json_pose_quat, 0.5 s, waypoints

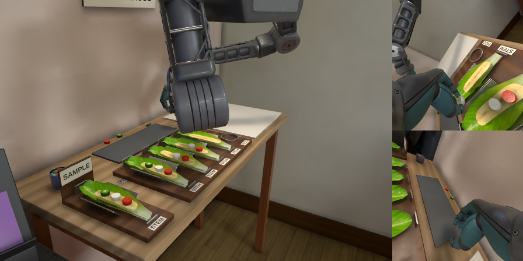R 392 -149 100, 0 1 -100, 68 73 1, 30, tips 15 24 124, 23 69 125, 6 69 126, -10 40 66. L 231 -32 95, 36 6 -93, -15 99 0, 9, tips 15 -30 124, 16 -63 126, 6 -44 68, -10 -41 60. Base. Camera -430 745 479, 57 -73 -37, -78 -62 2
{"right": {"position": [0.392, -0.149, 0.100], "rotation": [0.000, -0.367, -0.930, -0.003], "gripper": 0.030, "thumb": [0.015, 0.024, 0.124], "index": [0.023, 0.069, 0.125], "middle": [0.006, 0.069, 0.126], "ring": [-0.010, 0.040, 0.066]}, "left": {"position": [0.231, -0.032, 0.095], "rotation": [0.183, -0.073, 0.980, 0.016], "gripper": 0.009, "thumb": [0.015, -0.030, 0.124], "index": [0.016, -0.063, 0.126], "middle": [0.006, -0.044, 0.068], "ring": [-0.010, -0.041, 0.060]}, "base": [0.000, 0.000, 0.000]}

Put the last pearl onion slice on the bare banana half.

{"right": {"position": [0.476, -0.248, 0.099], "rotation": [-0.004, -0.460, -0.888, -0.002], "index": [0.023, 0.070, 0.126], "middle": [0.006, 0.068, 0.126]}, "left": {"position": [0.186, -0.093, 0.096], "rotation": [0.175, -0.073, 0.982, 0.013], "gripper": 0.000, "thumb": [0.015, -0.036, 0.123], "index": [0.016, -0.058, 0.125], "middle": [0.007, -0.044, 0.066]}, "base": [0.000, 0.000, 0.001]}
